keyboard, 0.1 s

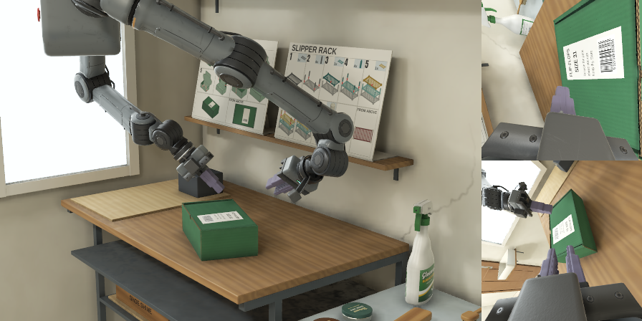R 86 487 1807, -58 47 67, 75 61 23, 18. L -63 540 1993, 70 71 -13, -70 71 13, 0. Base. Camera 695, 0 23 97, 100 0 0

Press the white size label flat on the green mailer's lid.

R> z40 L> a11 r9 w10 z40
